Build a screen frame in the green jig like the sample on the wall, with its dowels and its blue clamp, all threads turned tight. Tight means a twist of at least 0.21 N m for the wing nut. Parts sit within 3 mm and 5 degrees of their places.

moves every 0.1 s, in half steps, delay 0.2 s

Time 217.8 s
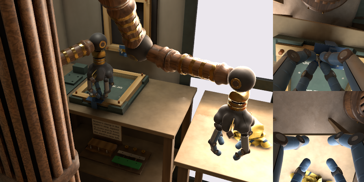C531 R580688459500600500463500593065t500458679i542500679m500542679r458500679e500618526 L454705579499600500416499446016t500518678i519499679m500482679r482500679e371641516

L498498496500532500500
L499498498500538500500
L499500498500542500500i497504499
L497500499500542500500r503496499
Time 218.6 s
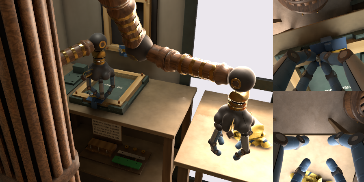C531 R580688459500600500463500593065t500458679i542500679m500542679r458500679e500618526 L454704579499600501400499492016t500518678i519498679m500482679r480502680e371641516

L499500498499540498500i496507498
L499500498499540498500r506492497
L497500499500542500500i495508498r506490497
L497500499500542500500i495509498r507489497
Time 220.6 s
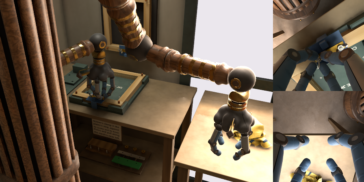C531 R580688459500600500463500593065t500458679i542500679m500542679r458500679e500618526 L454705579499600500401499517021t500520678i518504678m500480679r482497678e371641517

L506458499499498498500t500496501i500493501m500505500r500505500
L514466498500488500500i504490503m500506500r496511503
L540484497500468500500t500495500m500506500
L557506496500456500500t500494500m500506500
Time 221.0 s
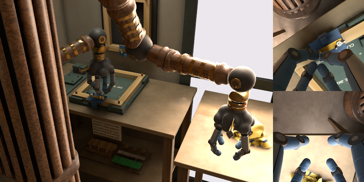C531 R580688459500600500463500593065t500458679i542500679m500542679r458500679e500618526 L455698578500600500401500515015t500518679i518504678m500483679r482495677e371641517

L549530497500460500500t500494499m500506499
L531544497499474498500t500495500m500506499
L513534499499488498500t500495500m500505500
L499520498t500495500m500504500
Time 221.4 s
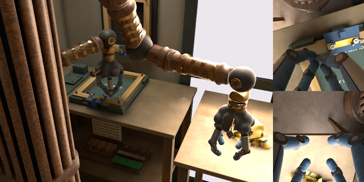C531 R580688459500600500463500593065t500458679i542500679m500542679r458500679e500618526 L466701578499600500401499487002t500511679i520500679m500490679r480500679e378641523

L497516497501500497500t500497498i495500498m500505497r505500498
L497518497t500498499i499500500m500503499r501500500
L497520499t500498499i495500500r505500500
L498518501
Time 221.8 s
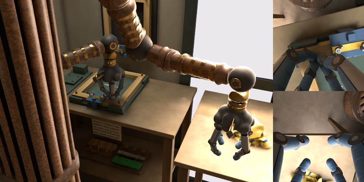C531 R580688459500600500463500593065t500458679i542500679m500542679r458500679e500618526 L467707577500600500401500484000t500508679i518500678m500492679r481500678e378641523

L496518500i495500500r505500500
L496520500t500497499i494500499r506500499
Li494500499r506500499
Li494500499r507500499
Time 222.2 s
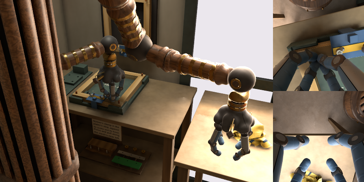C531 R580688459500600500463500593065t500458679i542500679m500542679r458500679e500618526 L468707578500600500401500484000t500509680i516500679m500493680r484500680e378640523

Li493500499r507500499
Li493500499r509500498
L496520500i492500499
L496514500i496499498m500503498r507500496
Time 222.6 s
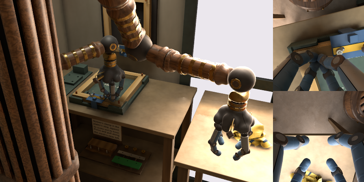C531 R580688459500600500463500593065t500458679i542500679m500542679r458500679e500618526 L468707577500600500401500484000t500509680i514501680m500493680r485500681e379641523

L494502501t500493497i492499496m500508496r511500494
L494478501t500490494i487499492m500513492r516500491
L490450498503498501500
L475432494500494500500t500503498i499500496m500499497r503500495
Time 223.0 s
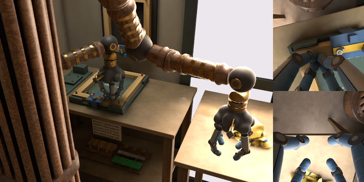C531 R580688460500600500463500593065t500458679i542500679m500542679r458500679e500618526 L467707578500600499401500484000t500508680i513500681m500492680r486500681e379641523

L456428491500488500500t500520501i517500499m500479500r484500498
L438432489500484500500t500529500i526499499m500469500r473500499
L424440488500480500500t500527501m500471501r475500500
L422450487501478502500t500515499
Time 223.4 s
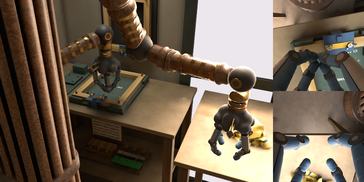C531 R580688459500600500463500593065t500458679i542500679m500542679r458500679e500618526 L461692577501600500403501477015t500519680i520501678m500484678r481500678e376641521

L429464488499482503500
L450482492498488501500
L473494495498494501500i501500500
hold
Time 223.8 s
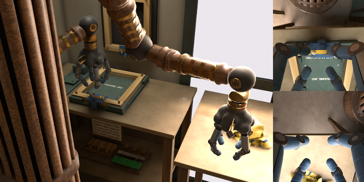C531 R580688459500600500463500593065t500458679i542500679m500542679r458500679e500618526 L446683574501600500407501464059t500540679i539500679m500461679r461500679e367641512

L496500500501498502500
hold
hold
hold
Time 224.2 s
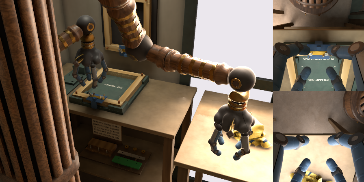C531 R580688459500600500463500593065t500458679i542500679m500542679r458500679e500618526 L444683574500600500408500462060t500540679i539500679m500460679r460500679e365640511

hold
hold
hold
hold
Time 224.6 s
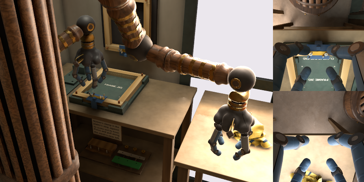C531 R580688459500600500463500593065t500458679i542500679m500542679r458500679e500618526 L444683574500600500408500462060t500540679i539500679m500460679r460500679e365640511

hold
hold
hold
hold
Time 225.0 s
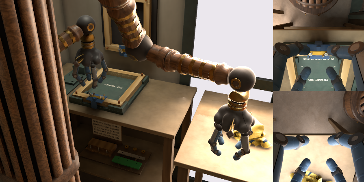C531 R580688459500600500463500593065t500458679i542500679m500542679r458500679e500618526 L444683574500600500408500462060t500540679i539500679m500460679r460500679e365640511

done
